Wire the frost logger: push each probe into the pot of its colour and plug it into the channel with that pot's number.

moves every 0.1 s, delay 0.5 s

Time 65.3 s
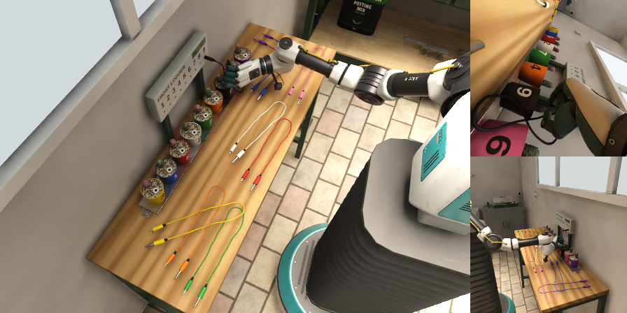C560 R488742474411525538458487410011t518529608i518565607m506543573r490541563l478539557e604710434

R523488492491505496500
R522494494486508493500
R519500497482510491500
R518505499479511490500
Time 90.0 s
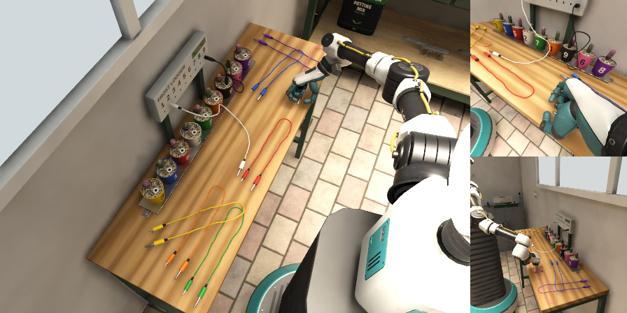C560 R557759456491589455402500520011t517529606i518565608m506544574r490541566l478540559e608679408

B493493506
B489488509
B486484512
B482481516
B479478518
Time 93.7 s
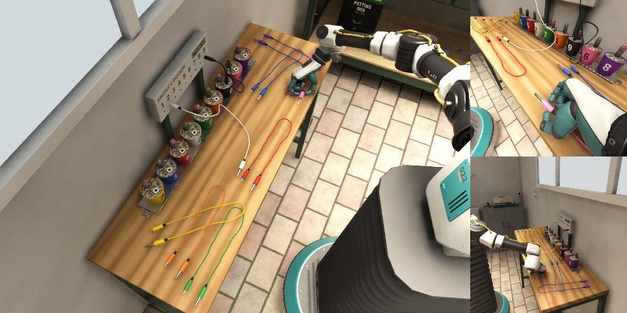C560 R561767472502589455400499494011t517529606i518565608m506544574r490541565l478539559e625685442

Rt500505500i500495500
hold
Ri500495500
Rt500501500i500495500
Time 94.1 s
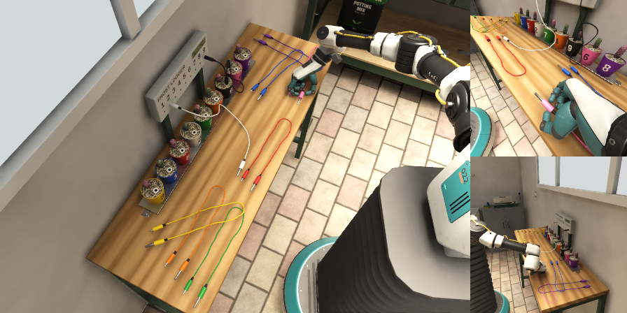C560 R561767472501590456400499494010t517529606i518565608m506543574r490540566l478539559e625686442

Rt501505497i502493496m500501499r500501499
Rt502514492i503485491m500500497r500500497l501500498
Rt503521486i504481485m500500497
R501503497t503520488i503481487m500500497r500500497l501500497
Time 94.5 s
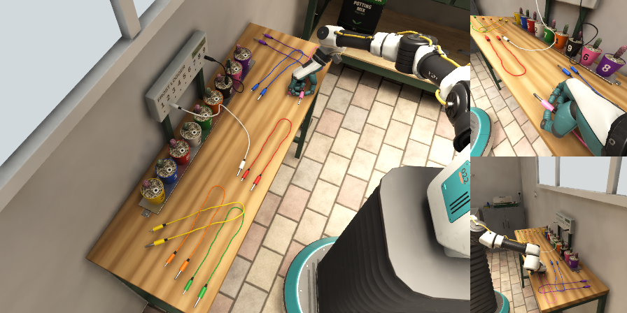C560 R561767472501590456400498494004t517533607i518561608m506543574r490540566l478539559e625686442

Rt503522486i502479485m500500497r500500497
Rm500500497r500500497l501500498
Rm501500497r500500497l500500498
Rm501500497r500501497l500500498
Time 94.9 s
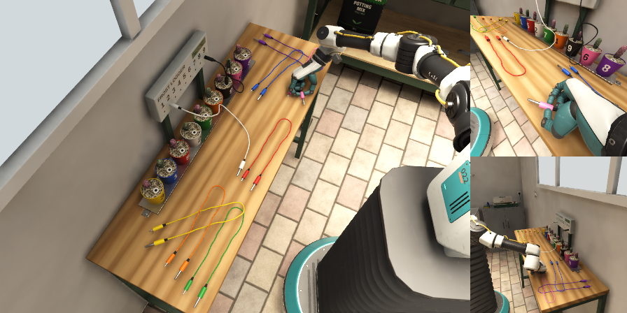C560 R560767472501590456400498494001t518535606i521558607m506543572r490540564l479540558e625686442

hold
Rm500500497r500501498l500501498
hold
hold
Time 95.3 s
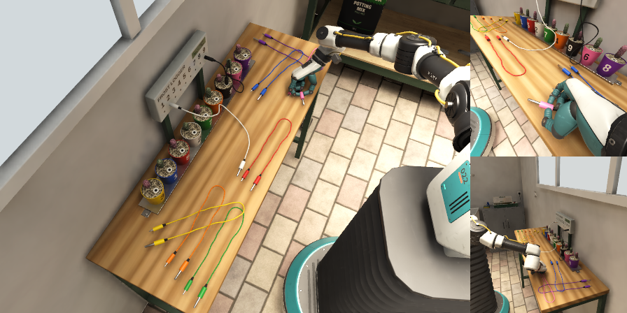C560 R561768471502589455400499494000t517536605i519559608m506543567r490540560l479540555e625686441

R501491498t504520487m500502499r500501499l500501498
R501481498
R497474497501499501500t503519488i504479486r500501499
R493473493502497501500t503515491i503483489m500501498r500501499l500501499
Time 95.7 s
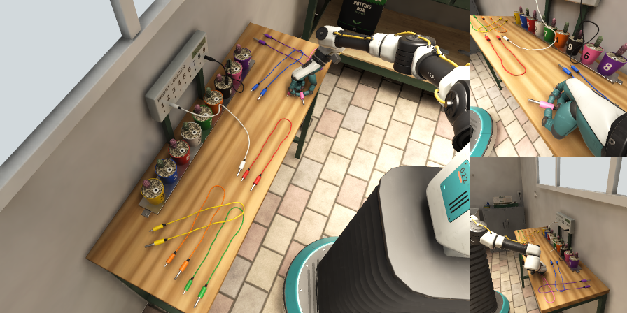C560 R561768471503589455400500494000t517536605i519559607m507543564r490541558l478540553e625686441

R484473486505493502500t502510494i502487492r500501498l500501499
R474472479508488504500t502508496i502489494
R464470472511484507500r499501499
R458468468513481509500t502509495m500500501r499501500l501500501
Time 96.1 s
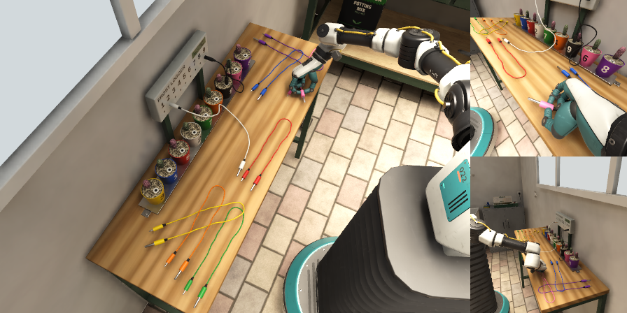C560 R560762471503589455400500493001t517536606i519559608m507545563r490542557l478541551e628680444

R456468467515481511500t502511494i501489493
R456469466516481513500t502513493i502487492r500500501
R458472467516482514500t502515491i502484489
R460476468516483515500t503517490i503483488
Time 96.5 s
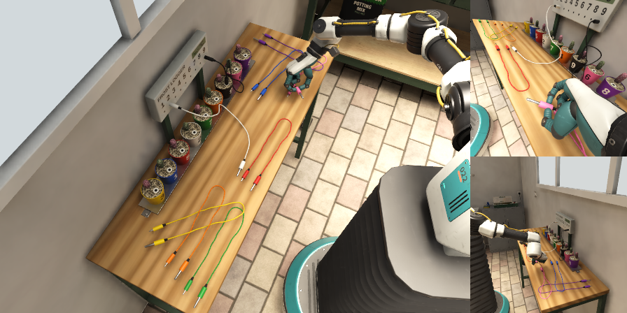C560 R548750462503595468404495474002t518535606i520558608m507545561r490543555l478542550e628669448

R461479468517484516500t503520488i505481487
R461480469517485517500t503522486i505479484
R460482469517487518500
R461485470518488518500
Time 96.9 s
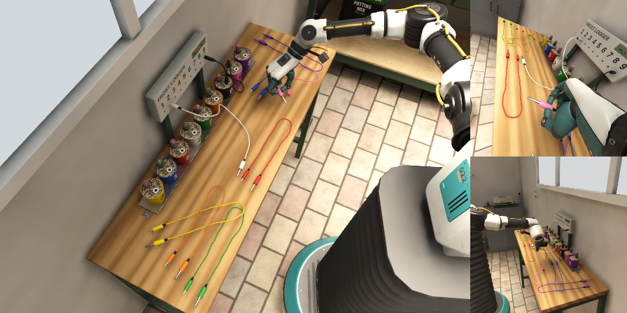C560 R531739451493599488415488449002t518535606i518558608m507545562r490543556l478542551e626669448

R463487470518489519500
R463489470519490520500t502520488i504480486
R463491471519492520500t502516491i504484489r500501499
R463492472519493520500t501514492i503486490
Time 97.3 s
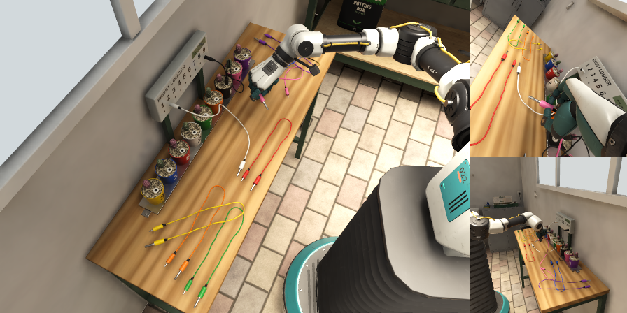C560 R514731439470595508432484429001t519535606i518558608m507545562r490543556l478542551e621684442

R463494471519494521500t501510495i502489493l500500499
R464496473518496521500t501511494i503488492
R462499478517498519500t501510495i503489493
R459501485514499517500l500500501
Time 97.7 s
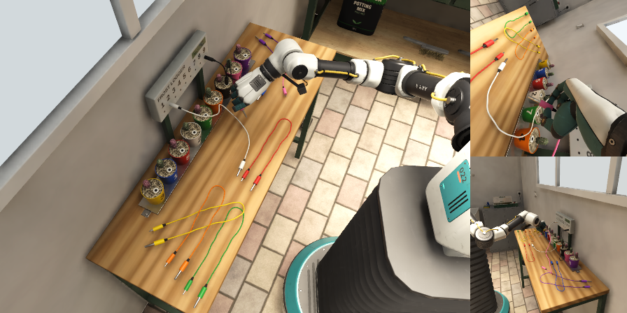C560 R497726428443579525447489416001t519535606i518558608m507545562r490543556l478542551e612704428

R459507498509499510500t501513493i502486491
R463513509504499505500t502516491i498485489
R476518510t503518489i500483488
R489521506t502521487i503480486
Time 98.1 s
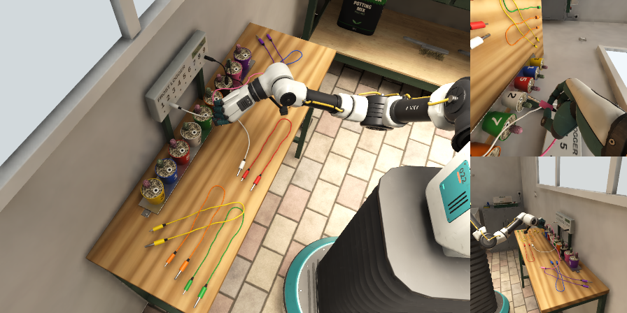C560 R480724418422550538455497411002t519535606i520558608m507545562r490544555l478542550e602718407

R498513502
Rt501516491i503484490m500500499l501500499
Rt501512494i502487493r500500499
Rt501511494i502488493
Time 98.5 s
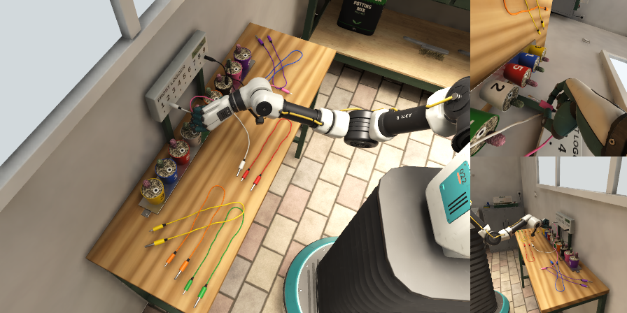C560 R464729419417539540456500410002t518535606i519558608m507545562r490544555l478542551e589717400

Rm500500501
Rr500500501l500500501
R501498500
R501498501
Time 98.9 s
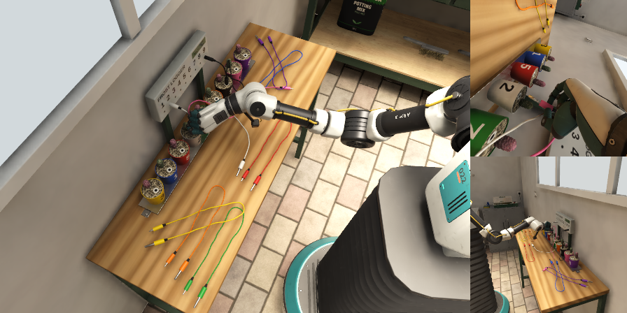C560 R464733420417539540456500410001t518535606i521558608m507545561r490544555l478542550e589717399

hold
hold
Rt504512493
hold
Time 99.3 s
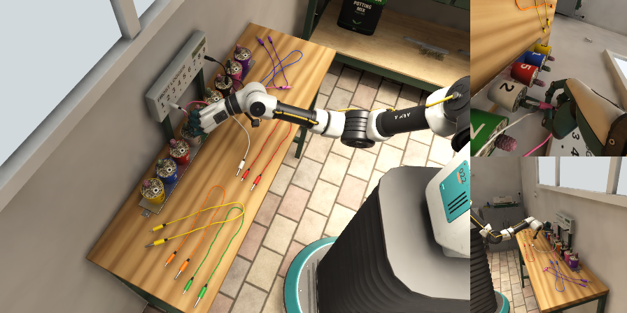C560 R463733420417539540456500410001t517535607i525557608m507545562r490544555l478542551e589717399

hold
hold
hold
hold
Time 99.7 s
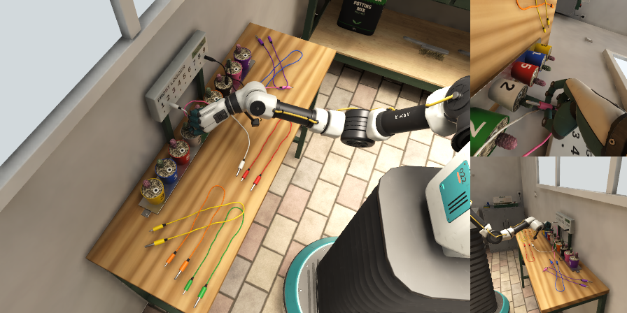C560 R463733420417539540456500410001t517535607i525557608m507545562r490544556l478542551e589717400

R500498498501500502500
R499498497501500506500t504511493
R498498496501500509500t505511494i496490494
R498497496501500511500t504510494
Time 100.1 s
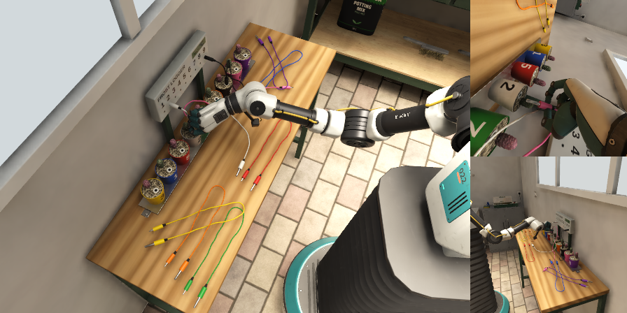C560 R463733420417539540456500410001t518535607i525557608m507545562r490544556l478542551e589717400

R497497496501499512500t503510495i497491495
R498497497501499513500t501509495i499491495
R498499497501500511500i500492496
R499502497501500507500
R500504497
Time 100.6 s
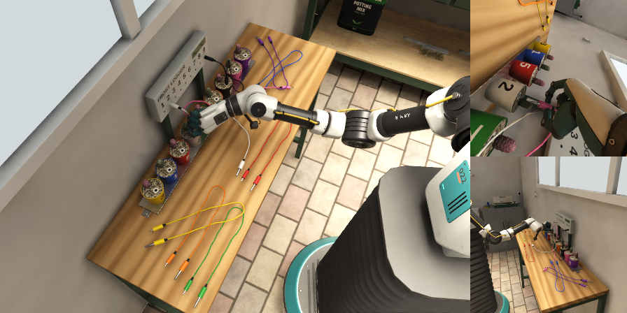C560 R462732420414531541456497410002t520535606i522557608m507545562r490544556l478542551e590718399

R501504499t501509496i501493497
R501503499
Rt498509496i502491495
hold
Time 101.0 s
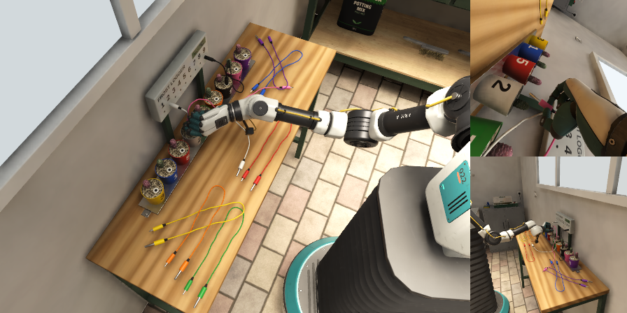C560 R461733419410515541458490410002t520535606i518557608m507545562r490544556l478542551e591718400

hold
hold
hold
R501497498
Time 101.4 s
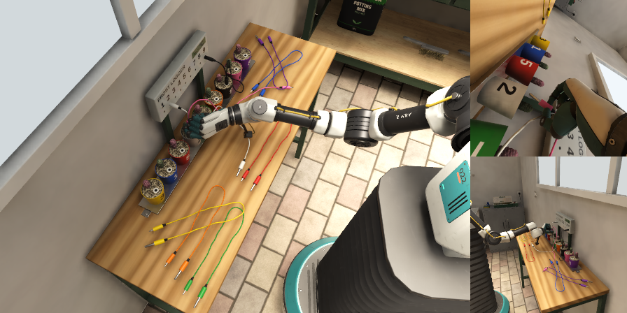C560 R461734419410515540458490410002t520535607i518557609m507545562r490544556l478542551e591718400

hold
hold
hold
hold
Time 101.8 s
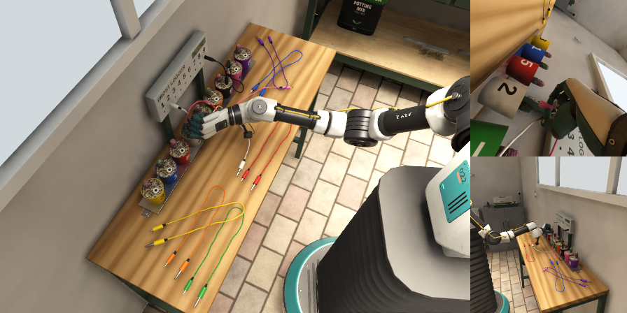C560 R461734419410515540458490410002t518535607i519557609m507545562r490544556l478542551e591717400

hold
R504498500503500498500
R507498501505500496500t501511494i502489493
R509501502506500495500t501512494i502488493
R507504502505501495500
R505506501
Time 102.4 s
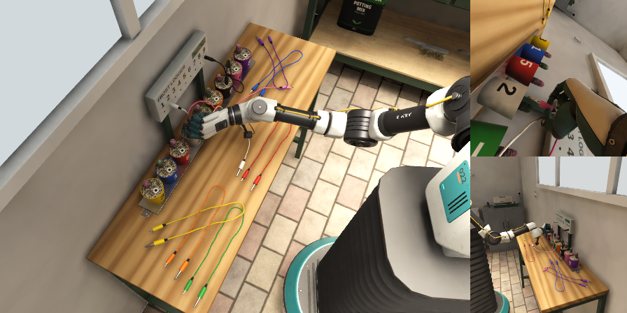C560 R461734418410515540458490410002t518535607i519557609m507545562r490544556l478542551e591718400

R502507499501500499500
R501510499
R501512499t502513493i500487492
R501511499t504515491i501485490
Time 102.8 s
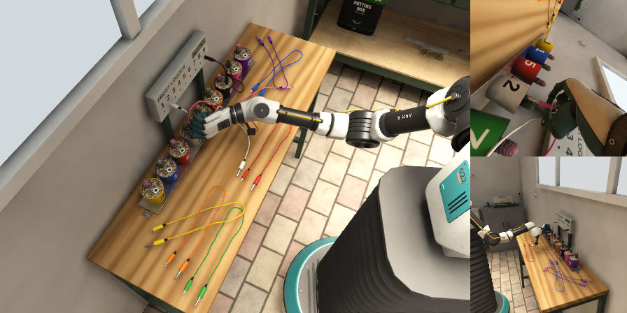C560 R464736420411518542458500409002t518535607i521557609m507545562r490544556l478542551e593719400

Rt505517489i502482488
Rt506520488i504480486
Rt507522486i505479484
Rt507524484i505477482
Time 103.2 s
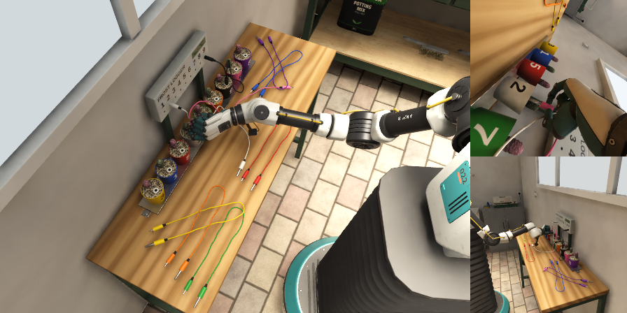C560 R464738420411517542457501409001t514535606i520557609m507545562r490544556l478542551e593719399

R502501498
R502497499i505477482
R501494499
R500491499
R501488498t506520488i504480486
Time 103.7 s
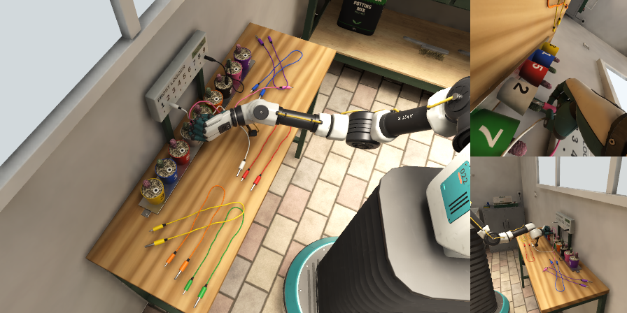C560 R464739420411518542457501409001t513536606i518558609m507545562r490544556l478542551e592719399

R501488498t505516491i503483489m500500499r500500499l500500499
R501492499t504511494i502487492
hold
Rl501500500
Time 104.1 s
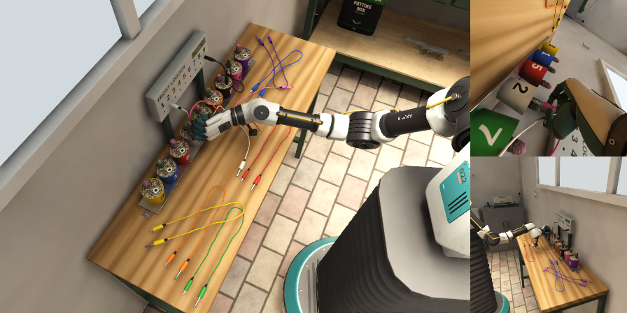C560 R464738420411518542458501409000t514536606i519557609m507545562r490544556l478542551e593719399

hold
hold
hold
hold
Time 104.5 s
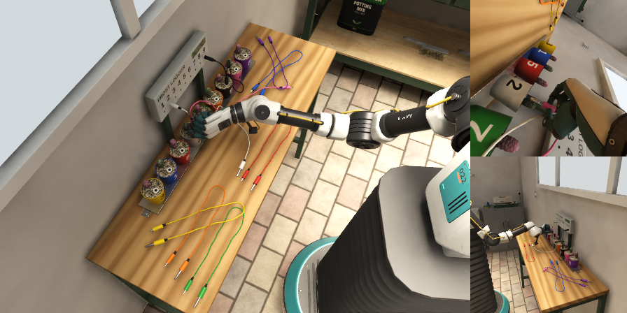C560 R464735420411518542458501409001t516535606i521557609m507545562r490543555l477542550e593719400

hold
hold
R500498498498500501500t503511494i498489493m500500501r500500501
R498499499496500502500t503510495i498489494
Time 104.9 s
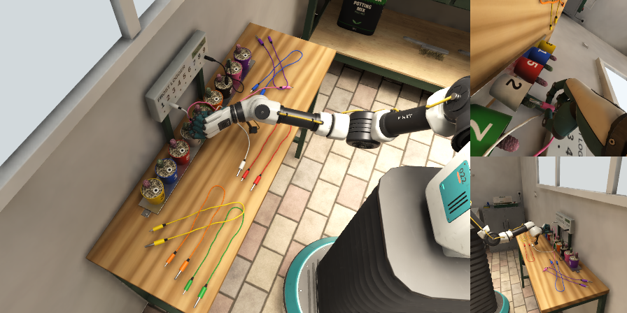C560 R464735420411518542458501409001t516535606i523557609m507545561r490543555l478542550e593719400

R497499499495499503500i498490494
R497499499495499503500t502510495i500490494
R498498500496500502500
R499498500t501510495
R500497499499500500500i502490495
hold
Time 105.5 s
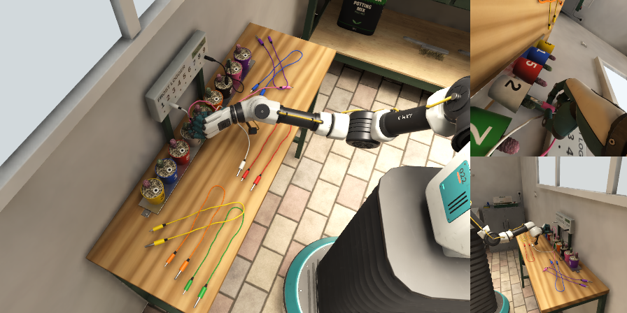C560 R463735420411518541458497409001t517535606i520557609m507545562r490543556l478542550e592718401

hold
R502498498503500500500t502511495i502489494l500499501
R503499498506500499500t502512494i502488493
R505500498508500498500t502513493
